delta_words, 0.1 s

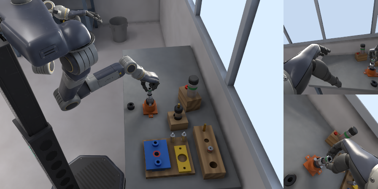R 13 917 961, 1 100 0, 91 -1 42, 17, tips 15 29 124, 23 61 125, 6 61 125, -10 43 56, -22 42 51. L -294 704 1225, 57 76 -30, -79 43 -43, 96, tips 15 12 123, 21 -106 124, 4 -106 125, -13 -107 122, -28 -104 102. Base. Camera 1085, -2 71 71, 100 3 0

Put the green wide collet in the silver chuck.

R down 9 tipaway 0 close 15t501514496i499494498m500494497r500500500l501499501 L right 0 B500500500
